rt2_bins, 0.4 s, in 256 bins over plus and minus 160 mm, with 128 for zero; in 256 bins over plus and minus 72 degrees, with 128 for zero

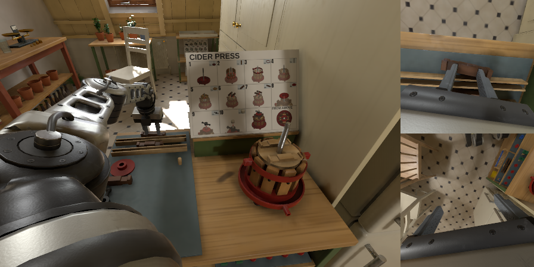R 369 -283 429, 0 0 -100, 0 100 0, 110. L 352 731 42, 11 13 -99, 77 -64 0, 42. Base. Head 52 37. Camera 94 68 538, 50 63 -60, 78 -62 0

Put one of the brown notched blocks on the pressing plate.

0 128 128 128 128 128 128 0 129 112 162 128 128 117 181 128 128 128 128 128
